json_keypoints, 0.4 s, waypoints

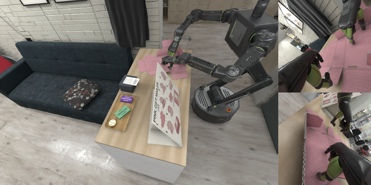R 572 -43 17, 15 -7 -99, 47 88 1, 48, tips 13 3 124, 14 89 126, 6 44 73, -10 41 65, -21 40 58. L 659 136 57, 33 -17 -93, -60 72 -35, 25, tips 21 -20 105, 16 -76 107, 6 -44 74, -9 -41 66, -21 -39 60. Base. Camera 766 1012 761, 12 -65 -75, -99 -2 -13
{"right": {"points": [553.8, -34.6, 134.9, 556.3, -73.4, 16.4, 588.5, -13.4, 16.9], "thumb": [13.2, 3.2, 123.8], "index": [13.7, 88.9, 125.5], "middle": [6.2, 43.8, 73.3], "ring": [-10.3, 40.6, 64.8], "little": [-21.1, 39.6, 58.3]}, "left": {"points": [618.9, 156.2, 168.1, 645.3, 152.0, 49.0, 671.9, 119.7, 64.4], "thumb": [20.6, -20.2, 105.2], "index": [16.2, -76.0, 107.2], "middle": [6.1, -43.7, 73.9], "ring": [-9.5, -40.7, 66.0], "little": [-21.4, -38.7, 60.0]}, "base": [0.0, 0.0, 0.000]}

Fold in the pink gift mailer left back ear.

{"right": {"points": [553.1, -37.2, 117.0, 553.6, -76.7, -1.3, 585.5, -16.7, -1.6], "thumb": [14.6, 4.9, 124.5], "index": [15.5, 89.7, 125.5], "middle": [6.3, 43.8, 73.1], "ring": [-9.5, 40.7, 63.6], "little": [-21.0, 39.7, 57.9]}, "left": {"points": [624.4, 175.1, 132.2, 641.9, 180.9, 11.3, 671.8, 146.1, 23.3], "thumb": [16.0, -17.4, 106.6], "index": [16.1, -76.1, 107.3], "middle": [6.2, -43.7, 74.0], "little": [-21.2, -38.7, 60.1]}, "base": [0.1, 0.1, 0.001]}
